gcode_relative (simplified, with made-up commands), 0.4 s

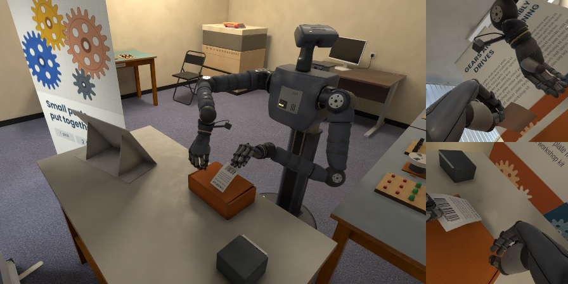R 625 -31 936, -16 2 -99, 91 38 -14, 5, tips 15 37 125, 21 57 125, 4 57 125, -13 58 122, -28 60 109. L 561 83 981, 90 16 -40, -42 11 -90, 0, tips 16 -40 124, 21 -52 125, 5 -49 125, -12 -46 121, -27 -49 109. Base. Camera 1182 673 1559, -57 -66 -49, -77 63 3

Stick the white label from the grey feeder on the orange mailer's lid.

T1 G91 G1 X0.0 Y0.0 Z0.0 A0.0 B0.0 C0.0 S5.4
T2 G91 G1 X-7.2 Y-38.5 Z-25.3 A0.0 B0.0 C0.2 S0.0
